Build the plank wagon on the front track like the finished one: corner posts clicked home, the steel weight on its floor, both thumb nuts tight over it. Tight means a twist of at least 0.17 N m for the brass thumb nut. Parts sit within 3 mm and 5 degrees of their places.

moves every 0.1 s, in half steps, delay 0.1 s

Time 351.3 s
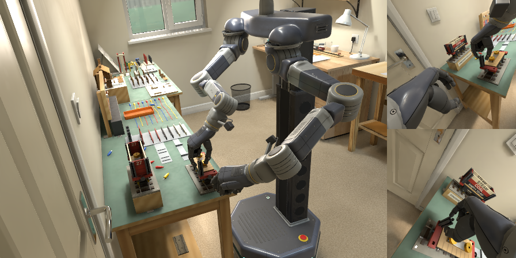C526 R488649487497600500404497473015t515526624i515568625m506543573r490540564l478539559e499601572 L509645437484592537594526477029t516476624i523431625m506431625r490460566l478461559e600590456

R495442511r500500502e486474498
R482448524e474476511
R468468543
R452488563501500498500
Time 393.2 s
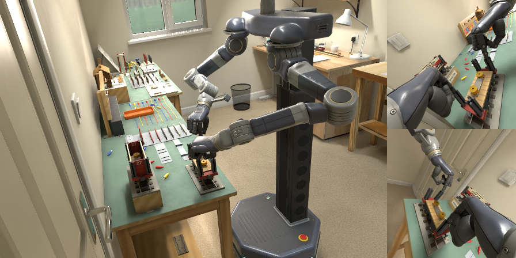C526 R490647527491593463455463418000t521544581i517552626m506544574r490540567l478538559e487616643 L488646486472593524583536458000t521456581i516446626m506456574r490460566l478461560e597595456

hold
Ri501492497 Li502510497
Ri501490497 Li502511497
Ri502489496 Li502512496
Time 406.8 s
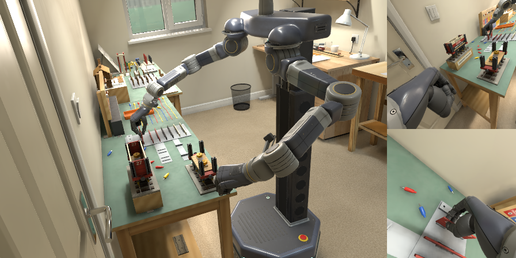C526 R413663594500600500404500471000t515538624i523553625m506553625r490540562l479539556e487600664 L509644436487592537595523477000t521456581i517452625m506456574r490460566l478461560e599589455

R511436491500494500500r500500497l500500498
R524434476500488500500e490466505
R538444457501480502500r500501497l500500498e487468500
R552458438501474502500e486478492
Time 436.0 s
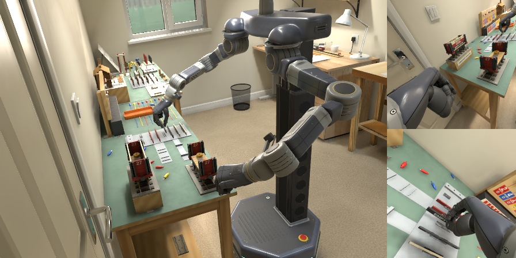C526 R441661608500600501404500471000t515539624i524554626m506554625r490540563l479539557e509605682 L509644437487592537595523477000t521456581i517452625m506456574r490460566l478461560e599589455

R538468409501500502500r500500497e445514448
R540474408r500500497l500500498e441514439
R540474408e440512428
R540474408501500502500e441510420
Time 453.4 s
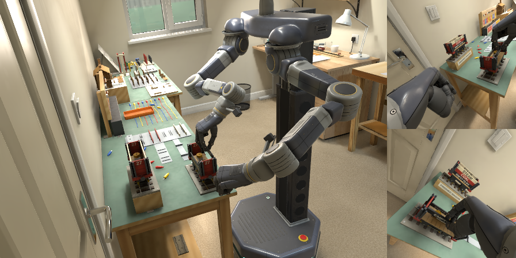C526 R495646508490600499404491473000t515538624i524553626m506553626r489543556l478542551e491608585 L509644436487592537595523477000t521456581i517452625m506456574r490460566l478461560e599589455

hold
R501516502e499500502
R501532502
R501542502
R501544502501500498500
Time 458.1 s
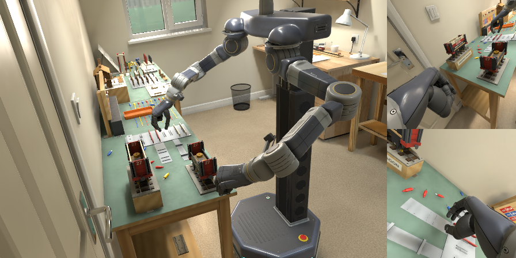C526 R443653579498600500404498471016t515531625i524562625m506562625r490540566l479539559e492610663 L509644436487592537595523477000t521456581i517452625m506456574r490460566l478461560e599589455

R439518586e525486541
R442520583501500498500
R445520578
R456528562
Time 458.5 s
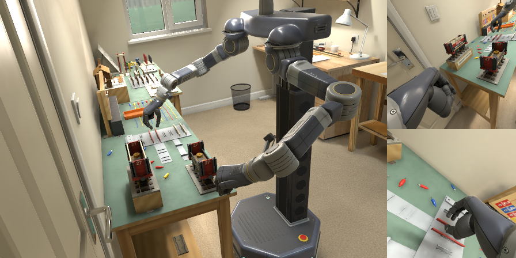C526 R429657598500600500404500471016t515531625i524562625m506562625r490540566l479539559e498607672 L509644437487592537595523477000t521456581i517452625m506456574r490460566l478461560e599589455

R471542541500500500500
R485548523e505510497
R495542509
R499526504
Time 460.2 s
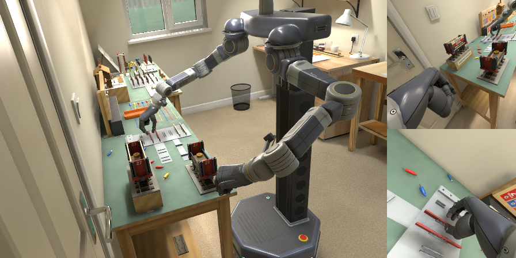C526 R422670607500600500404500471016t515531625i524562625m506562625r490540566l479539559e501610672 L509644437487592537595523477000t521456581i517452625m506456574r490460566l478461560e599589455

R501520502
R501512502
hold
hold
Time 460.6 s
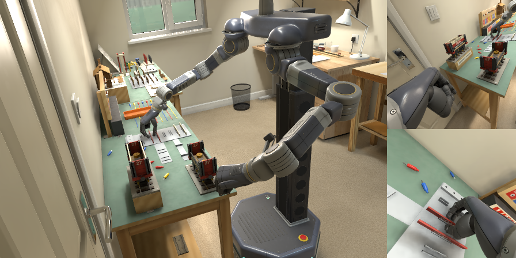C526 R422675607500600500405500470016t515531625i524562625m506562625r490540566l479539559e502612671 L509644437487592537595523477000t521456581i517452625m506456574r490460566l478461560e599589455

Rt500505500i500496500m500496500
R502498501t500506500i500495500m500495500
Rt500506500i500495500m500495500
Rt500506500i500495500m500495500
Rt500505500i500495500m500495500
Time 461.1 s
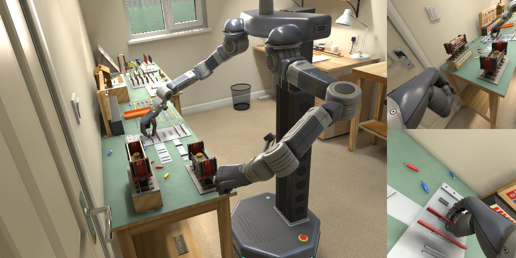C526 R422674607500600500405500470006t515536625i524558625m506558625r490540566l479539559e502612671 L509644437487592537595523477000t521456581i517452625m506456574r490460566l478461560e599589455

Rt500506500i500495500m500495500
Rt500504499i500499499m500499499
Rt501508497i499497499m500497498r500500499l500500499
Rt501513495i498496498m499495497r500500497l500500497
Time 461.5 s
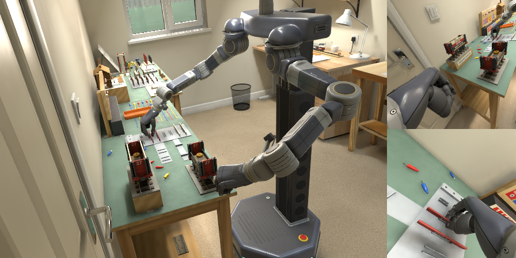C526 R422674607500600500405500470001t515539626i524555626m507555626r490540566l479539559e502612671 L509644436487592537595523477000t521456581i517452625m506456574r490460566l478461560e599589455

Rt501513495i498494498m499494497l501500497
R501496502i498493497m499493497r500500497
R501480502r500500497l501501497
R502462499
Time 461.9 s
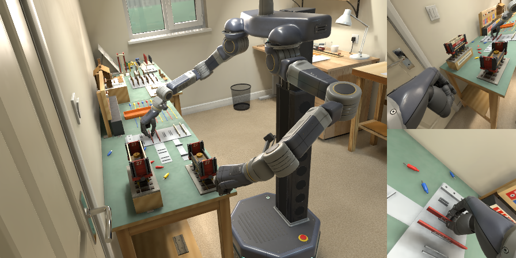C526 R422674607500600500405500470000t515541624i523555626m506555625r490540563l479539557e502612671 L509644436487592537595523477000t521456581i517452625m506456574r490460566l478461560e599589455

R511448484i499494498r500500497e488478505
R522444467r500500497l500500498e484480499
R536454444e479492487
R548466424502502501500r500501497l500501498e474504474
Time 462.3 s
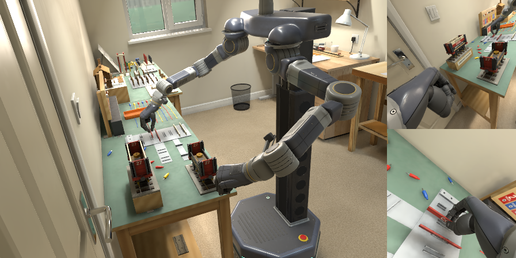C526 R424664604500600500405500470000t515540624i523555625m506555625r490540560l479540554e500609672 L509644437487592537595523477000t521456581i517452625m506456574r490460566l478461560e599589455

R552468415e470506462
R554470412501500502500e466506454
R555472412e462504447
R555470412501500502500r500501499l500501499e460502440
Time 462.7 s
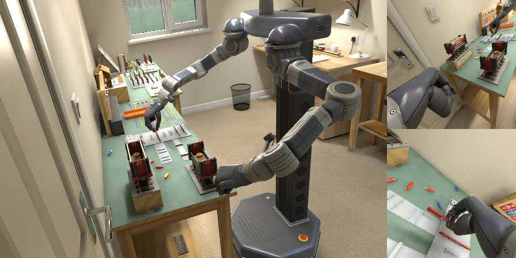C526 R435657586499600501404499471000t515540624i523555626m506555625r490541557l479541552e494610665 L509644436487592537595523477000t521456581i517452625m506456574r490460566l478461560e599589455

R555470412e458500431
R555472414e460498423
R555470414502500501500r499501499e462494418
R553470414e464490410
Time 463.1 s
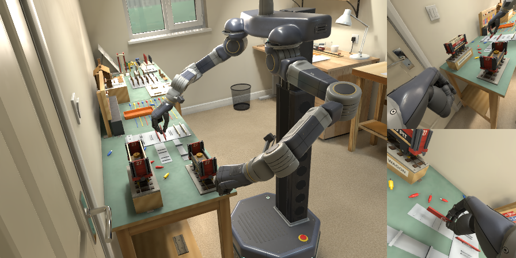C526 R446651566498600502404498471000t515540624i523555626m506555625r490542557l478542551e485610651 L509644436487592537595523477000t521456581i517452625m506456574r490460566l478461560e599589455

R553470414501500502500e470488405
R555470414e477486403
R555470414e483480397
R555470412
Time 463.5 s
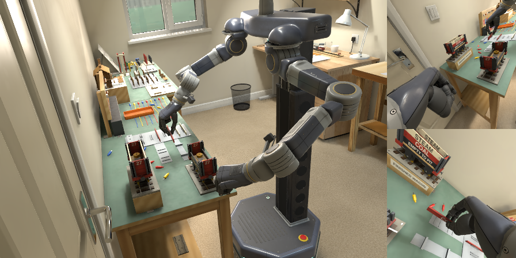C526 R458644546496600504404497471000t515540624i523555626m506555625r490542556l478542551e478607630 L509644436487592537595523477000t521456581i517452625m506456574r490460566l478461560e599589455

R555470412501500502500
R555470414
R555470414e516472396
R552472415499500502500e522464400
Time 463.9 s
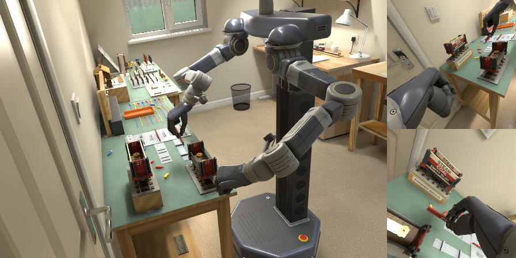C526 R470638526495600505404497471000t515540624i523555626m506555625r490542556l478542551e478603607 L509644436487592537595523477000t521456581i517452625m506456574r490460566l478461560e599589455

R548474423501500502500
R545484434
R533506452
R519526470
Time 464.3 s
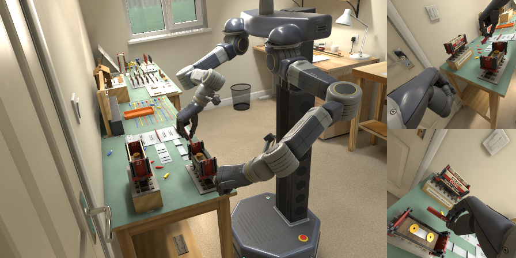C526 R480633509494600506404496472000t515540624i523555626m506555625r490542556l478542551e484597587 L509644436487592537595523477000t521456581i517452625m506456574r490460566l478461560e599589455

R510534488
R504530499
R501518502
hold
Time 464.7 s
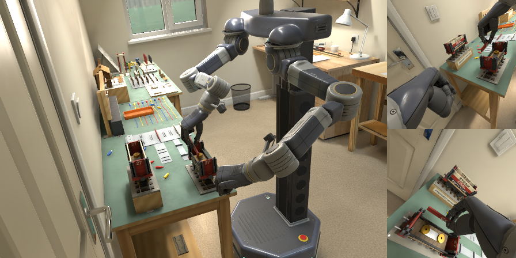C526 R483639504494600506404496472000t515540624i523555626m506555625r490542556l478542551e487599584 L509644436487592537595523477000t521456581i517452625m506456574r490460566l478461560e599589455

hold
hold
R503506503500498500500
R503514503500494500500
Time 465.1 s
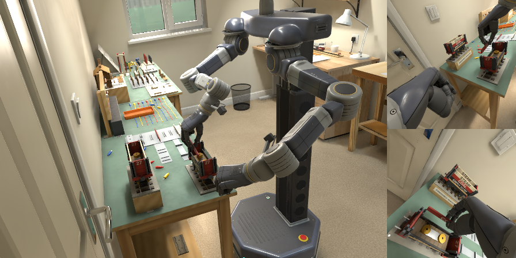C526 R483640504494600505404496471000t515540624i523555626m506555625r490542556l478542551e487599584 L509644436487592537595523477000t521456581i517452625m506456574r490460566l478461560e599589455

R503516505e496502505
R501514504
R502508501498500499500
R503506497
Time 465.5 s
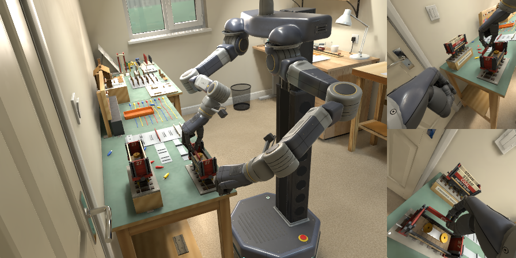C526 R483644504494600505405496469000t515540624i523555626m506555625r490542556l478542551e487600585 L509644436487592537595523477000t521456581i517452625m506456574r490460566l478461560e599589455

R502504499494500498500
R501504502492500498500
R501504504492500498500
R501504504492500498500
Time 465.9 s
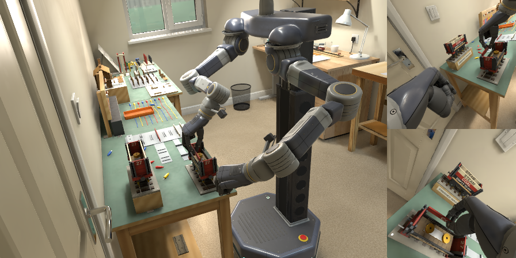C526 R483645504496600501405496469000t515540624i523555626m506555625r490542556l478542551e487602586 L509644436487592537595523477000t521456581i517452625m506456574r490460566l478461560e599589455

R501504504
R501504504
R501502504
hold
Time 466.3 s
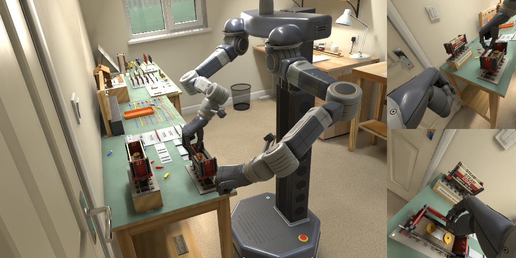C526 R483646504496600499405496469000t515540624i523555626m506555625r490542556l478542551e487603588 L509644436487592537595523477000t521456581i517452625m506456574r490460566l478461560e599589455

hold
hold
R503516503
R503532503498500499500
R501532502
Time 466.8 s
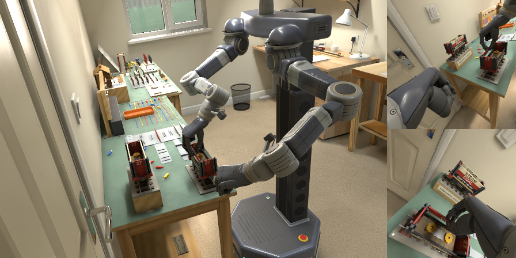C526 R483649504496600499405496469000t515540624i523555626m506555625r490542556l478542551e487604588 L509644436487592537595523477000t521456581i517452625m506456574r490460566l478461560e599589455

R501524502
R501512502
hold
hold
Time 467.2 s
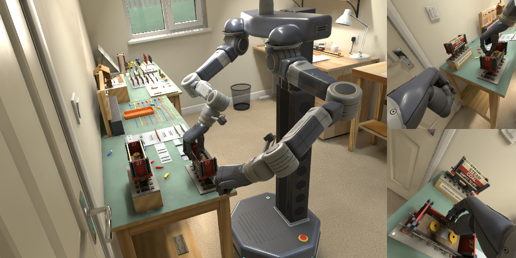C526 R483653504497600498405496469000t515540624i523555626m506555625r490542556l478542551e488607589 L509644436487592537595523477000t521456581i517452625m506456574r490460566l478461560e599589455

Rt500509497i499495498m500495498
Rt500503499i500498499m500498499
Rt500499500i500501500m500501500
Rt500498500i500502500m500502500
Rt500497500i500504500m500504500
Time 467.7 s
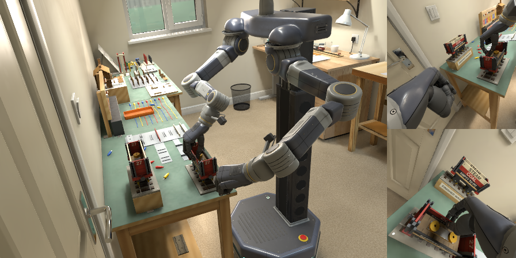C526 R483653504497600498405496469001t515539625i524555625m506555625r490542556l478542551e488607589 L509644436487592537595523477000t521456581i517452625m506456574r490460566l478461560e599589455

Rt500496500i500505500m500505500
Rt500493500i500506500m500506500r500500503l500498504
Ri500504500m500504500r500499504l500499503
Rr500500505l501498506
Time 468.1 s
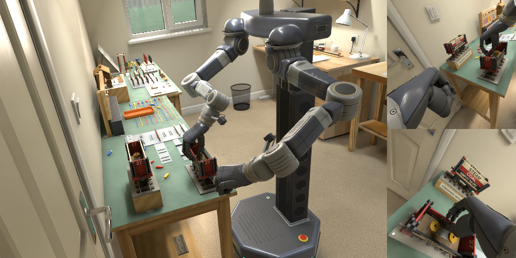C526 R483653504497600498405496469011t515535625i524561625m506560625r490542557l478541551e488607589 L509644436487592537595523477000t521456581i517452625m506456574r490460566l478461560e599589455

Rr500500504l501499504
Rr500500504l500500503
Rr500500502l500500502
R501494502r500500502l500500502
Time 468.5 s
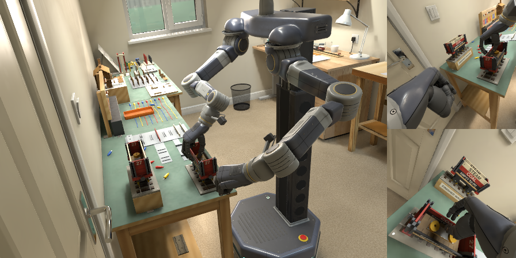C526 R483653504497600498405496469016t515531625i524563625m506562625r490542563l478539557e488607589 L509644436487592537595523477000t521456581i517452625m506456574r490460566l478461560e599589455

R501478502
R501462502r500499501e492478493
R501448502r500499501l501500501
R498440506
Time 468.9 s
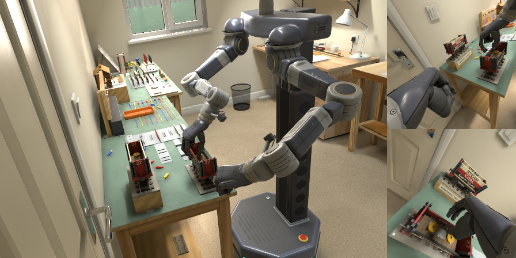C526 R483649504497600498405496469016t515531625i524563625m506562625r490542565l478539559e487605589 L509644436487592537595523477000t521456581i517452625m506456574r490460566l478461560e599589455

R494448519r500499501
R485462535
R473484557
R463504575501500498500e472512571
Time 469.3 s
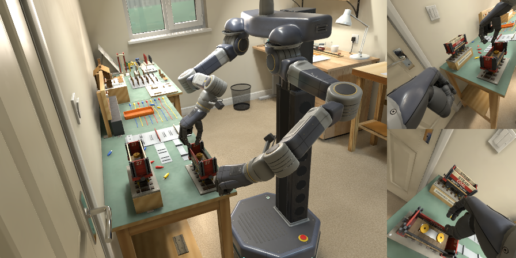C526 R482638508497600498405496469016t515531625i524563625m506562625r490540566l479539560e484601591 L509644436487592537595523477000t521456581i517452625m506456574r490460566l478461560e599589455

R459516588e474516586
R455518593e483522593
R455520595e490522597
R455520595502502499500e498520598
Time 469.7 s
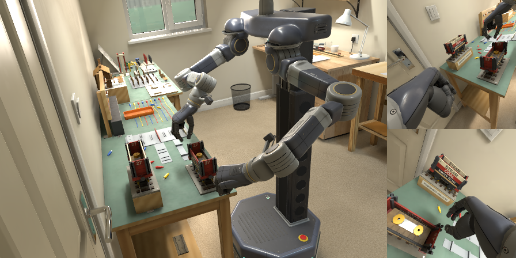C526 R473641525497600498405497469016t515531625i524563625m506562625r490540566l479539560e479605610 L509644437487592537595523477000t521456581i517452625m506456574r490460566l478461560e599589455

R455518593e504516597
R455518593e512514600
R455520595e518510599
R455518595
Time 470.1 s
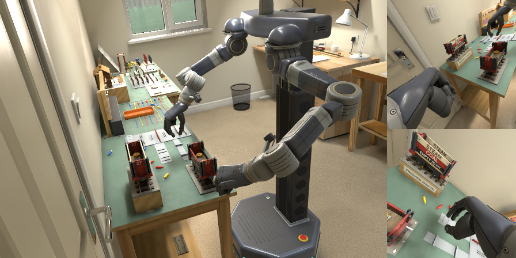C526 R463645546498600499405498470016t515531625i524563625m506562625r490540566l479539560e480609632 L509644436487592537595523477000t521456581i517452625m506456574r490460566l478461560e599589455

R455518593501500498500
R455518593e537502586
R453518594e538494582
R453518594e542494575
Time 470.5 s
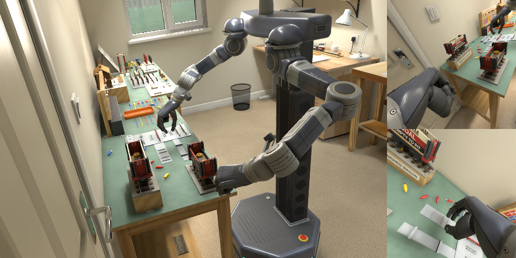C526 R452650566499600499405499470016t515531625i524563625m506562625r490540566l479539560e487611653 L509644436487592537595523477000t521456581i517452625m506456574r490460566l478461560e599589455

R455518595502502499500e543494567
R455520595e542492561
R454518593e540488554
R455518593e540488547
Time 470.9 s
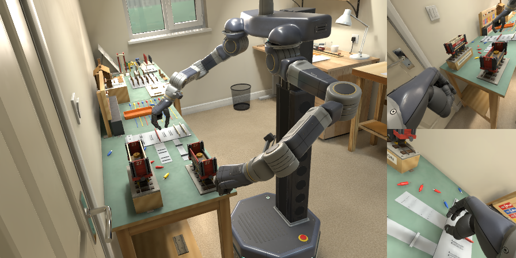C526 R442654587500600500404500471016t515531625i524563625m506562625r490540566l479539560e497610668 L509644436487592537595523477000t521456581i517452625m506456574r490460566l478461560e599589455

R459520588e536488540
R462524578e529492529
R473536557e521502515
R485548535
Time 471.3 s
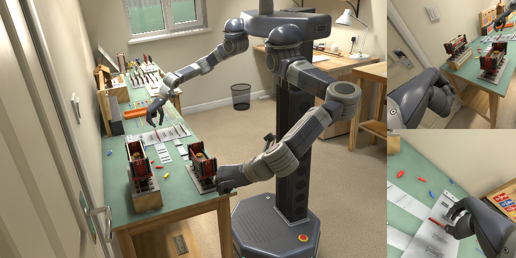C526 R433659606500600500404500471016t515531625i524563625m506562625r490540566l479539560e505607678 L509644437487592537595523477000t521456581i517452625m506456574r490460566l478461560e599589455

R493546515
R498534506
R502518501
hold
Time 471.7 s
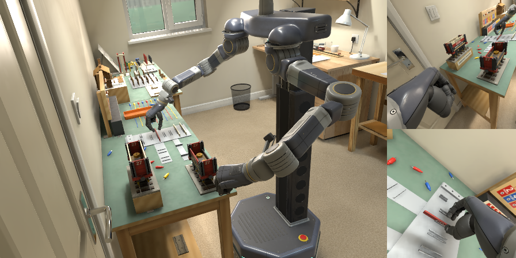C526 R430668610500600500404500470016t515531625i524563625m506562625r490540566l479539560e508610677 L509644437487592537595523477000t521456581i517452625m506456574r490460566l478461560e599589455

hold
hold
R502510501501502498500
R502522501
